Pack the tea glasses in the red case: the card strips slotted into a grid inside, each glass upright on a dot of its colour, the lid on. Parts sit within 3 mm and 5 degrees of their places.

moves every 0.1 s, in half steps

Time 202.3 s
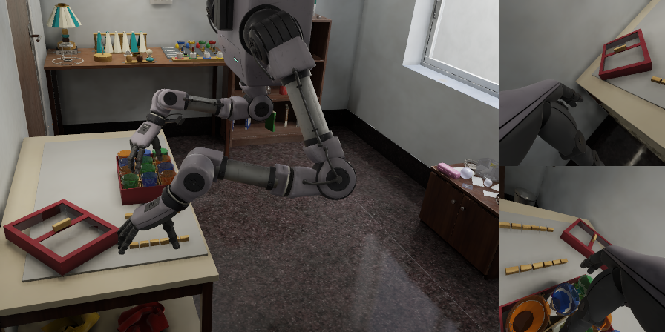C527 R425679601500600500443500418096t515488623i526606624m505605625r489540566l473538559e516633633 L451665472500600500600500502096t515512623i526395624m505394625r484394622l460398603e555624486

R496500501500502500500t500503501i499493501m500495500
R489500501500506500500t500507501i499490501m500491500
R477500500500514500500t500510501i499489500m500488500
R463500502500524500500t500511500i499490500m500488500
R450500504499534502500t499510500i499490500m500489500
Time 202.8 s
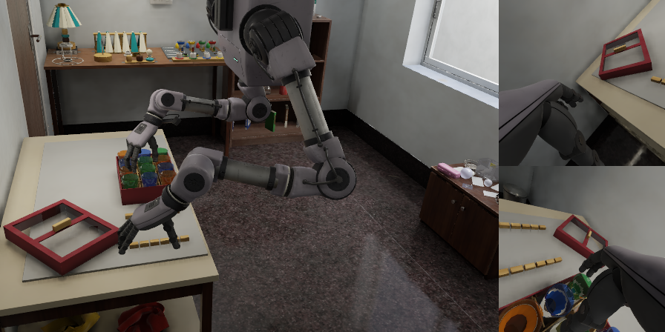C527 R421679601501600500435500424080t516498624i525593625m505593625r489540566l473538559e514634632 L451665472500600500600500502096t515512623i526395624m505394625r484394622l460398603e555624486

R443500506500538500500t499510500i499490500m500489500
R441500505502538501500t500511500i499490500m500489500
R439500505502540501500t500512500i499489500m500489500
R439500505501540503500t500512500i499489500m500489500
R439500505501540503500t500511500i500495500m500495500
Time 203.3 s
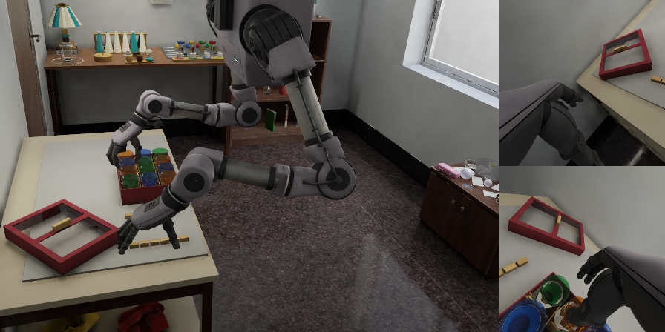C527 R405679603501600500413500451047t515514624i523576625m505576625r489540566l473538559e505637625 L451665472500600500600500502096t515512623i526395624m505394625r484394622l460398603e555624486

R439500505500540500500t500503500i500496500m500496500
R439500505500540500500t500503500
R439498506502540501500t500501500
R439498506502540501500t500506499i500496499m500497499r500500498l500500499
R439500505502540501500t500502500i500500499m500501500r500500501l500500501
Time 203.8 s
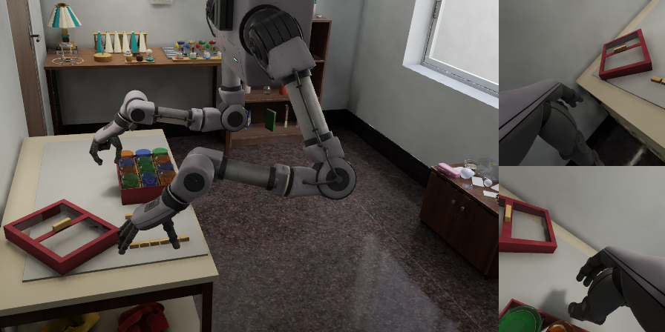C527 R390679604501600500401501485036t515521624i523572625m505572625r489540566l473538559e493638617 L451665472500600500600500502096t515512623i526395624m505394625r484394622l460398603e555624486

R439500505501540503500i500501500m500501500r500500501l500500501
R441500505501540503500r500500501l500500501
R441500505500540500500t500499500
R441500505500538500500
R437500506502540501500
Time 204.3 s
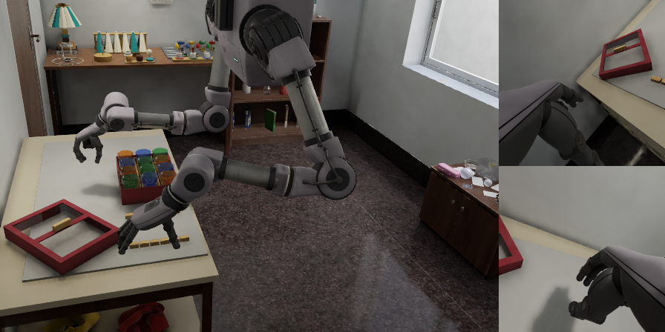C527 R374679605501600500402501520036t515521624i523573625m505572625r489540566l473538560e478637612 L451665472500600500600500502096t515512623i526395624m505394625r484394622l460398603e555624486

R439500506502540501500
R439498505500540500500
R439498505500540500500
R439500506502540501500
R441500505502538501500
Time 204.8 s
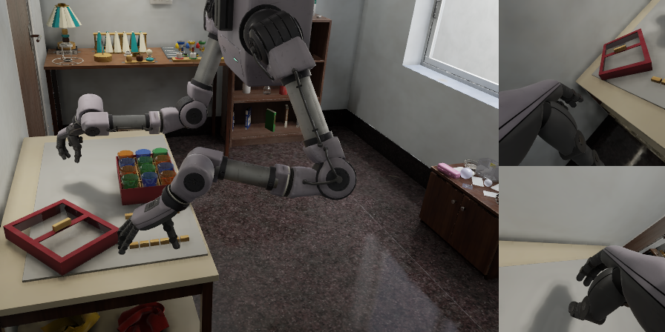C527 R358679607501600500416501554036t515521624i523573625m505572625r489540566l473538560e459633608 L451665472500600500600500502096t515512623i526395624m505394625r484394622l460398603e555624486

R446500505500536500500
R457504502499528502500
R473510504499518502500
R489514502500510500500
hold
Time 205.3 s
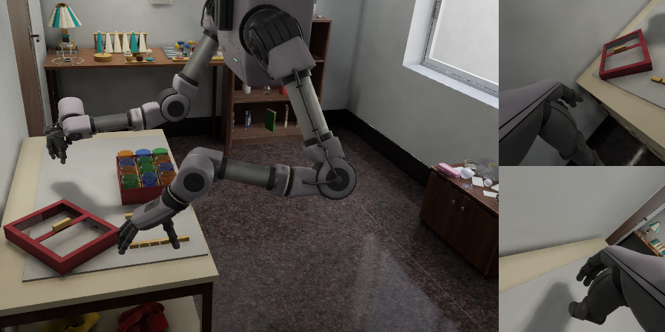C527 R349681608501600500429501571036t515521624i523573625m505572625r489540566l473538560e446627606 L451665472500600500600500502096t515512623i526395624m505394625r484394622l460398603e555624486

hold
hold
hold
hold
B499501501
